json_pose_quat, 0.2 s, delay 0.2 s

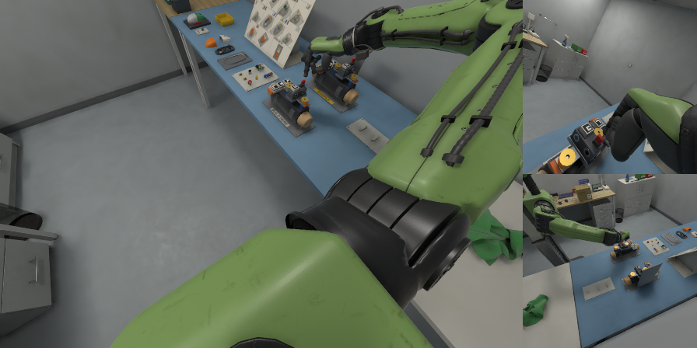R 525 -492 197, 26 23 -94, 85 41 33, 0, tips 21 44 80, 18 43 123, 6 44 75, -10 40 66. Base. Camera 105 -36 563, 40 -26 -88, -54 -84 0
{"arm": {"position": [0.525, -0.492, 0.197], "rotation": [0.050, 0.517, 0.838, 0.167], "gripper": 0.000, "thumb": [0.021, 0.044, 0.080], "index": [0.018, 0.043, 0.123], "middle": [0.006, 0.044, 0.075], "ring": [-0.010, 0.040, 0.066]}, "base": [0.000, 0.000, 0.000]}

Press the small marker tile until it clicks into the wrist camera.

{"arm": {"position": [0.527, -0.483, 0.193], "index": [0.017, 0.047, 0.124]}}
